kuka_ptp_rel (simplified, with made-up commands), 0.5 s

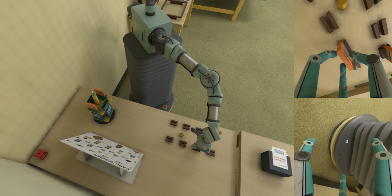R joints -20 36 -55 43 -56 33 36, -79 -313 407, -12 48 -87, 42 82 39, 142, tips 0 -82 147, 71 41 147, -71 41 147. L joints 87 108 -123 58 -88 72 149, 63 797 817, 1 0 -100, -70 -71 -1, 36, tips 0 26 147, 22 -13 147, -23 -13 147. Torso joints 366. Base. Camera 470 894 1820, -22 -48 -85, -90 44 -1

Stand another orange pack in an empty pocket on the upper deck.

R: PTP_REL {A1 0.00, A2 0.02, A3 -0.03, A4 0.05, A5 -0.01, A6 -0.04, A7 0.07}
L: PTP_REL {A1 0.01, A2 -0.05, A3 -0.06, A4 -0.07, A5 0.08, A6 -0.02, A7 -0.04}
L: GRIP(11.9)
L: SET_thumb({thumb_x 0.0, thumb_y -12.7, thumb_z -0.1})
L: SET_index({index_x -11.4, index_y 6.3, index_z 0.1})
L: SET_middle({middle_x 11.4, middle_y 6.2, middle_z 0.1})
